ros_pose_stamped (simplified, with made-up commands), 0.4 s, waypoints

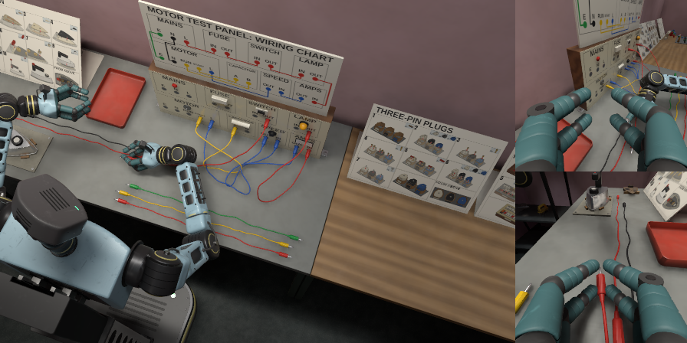R 452 89 49, -12 90 -42, 99 14 1, 3, tips 18 -10 131, 19 10 131, -19 12 132, -19 -12 132. L 499 208 270, 55 -78 -29, -82 -58 0, 23, tips 19 19 131, 19 -20 131, -19 -19 131, -19 19 131. Base. Camera -121 -527 1682, 37 10 -92, 32 -95 2
right_pose: {position: {x: 0.4524, y: 0.0893, z: 0.0492}, orientation: {x: -0.552, y: -0.638, z: -0.354, w: 0.403}}
right_gripper: {position: 0.0033}
right_thumb: {thumb_x: 0.0184, thumb_y: -0.0095, thumb_z: 0.1313}
right_index: {index_x: 0.0186, index_y: 0.0099, index_z: 0.1314}
right_middle: {middle_x: -0.0186, middle_y: 0.0124, middle_z: 0.1322}
right_ring: {ring_x: -0.0186, ring_y: -0.0118, ring_z: 0.1321}
left_pose: {position: {x: 0.4990, y: 0.2080, z: 0.2704}, orientation: {x: 0.713, y: -0.370, z: 0.530, w: 0.272}}
left_gripper: {position: 0.0225}
left_thumb: {thumb_x: 0.0186, thumb_y: 0.0192, thumb_z: 0.1311}
left_index: {index_x: 0.0186, index_y: -0.0195, index_z: 0.1310}
left_middle: {middle_x: -0.0186, middle_y: -0.0194, middle_z: 0.1307}
left_ring: {ring_x: -0.0186, ring_y: 0.0191, ring_z: 0.1307}
base: {forward: 0.0000, left: 0.0000, turn_left: 0.000}

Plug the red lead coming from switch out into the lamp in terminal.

right_pose: {position: {x: 0.4720, y: 0.0009, z: 0.1092}, orientation: {x: -0.612, y: -0.568, z: -0.447, w: 0.320}}
right_thumb: {thumb_x: 0.0184, thumb_y: -0.0096, thumb_z: 0.1312}
right_index: {index_x: 0.0186, index_y: 0.0100, index_z: 0.1314}
right_middle: {middle_x: -0.0186, middle_y: 0.0009, middle_z: 0.1271}
right_ring: {ring_x: -0.0186, ring_y: 0.0008, ring_z: 0.1266}
left_pose: {position: {x: 0.4986, y: 0.2069, z: 0.2707}, orientation: {x: 0.716, y: -0.370, z: 0.527, w: 0.270}}
left_gripper: {position: 0.0220}
left_thumb: {thumb_x: 0.0186, thumb_y: 0.0194, thumb_z: 0.1312}
left_index: {index_x: 0.0186, index_y: -0.0192, index_z: 0.1311}
left_middle: {middle_x: -0.0186, middle_y: -0.0196, middle_z: 0.1305}
left_ring: {ring_x: -0.0186, ring_y: 0.0195, ring_z: 0.1308}
base: {forward: -0.0001, left: -0.0001, turn_left: 0.000}
